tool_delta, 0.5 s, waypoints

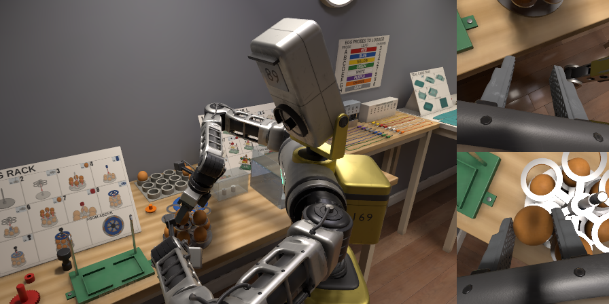R -138 606 885, -45 88 15, 32 0 95, 42. L -114 630 714, 3 69 72, 100 0 -3, 40. Base. Camera 1617, 0 41 91, 100 0 0

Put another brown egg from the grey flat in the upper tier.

R491500516500500500515 L500500500 B500500500
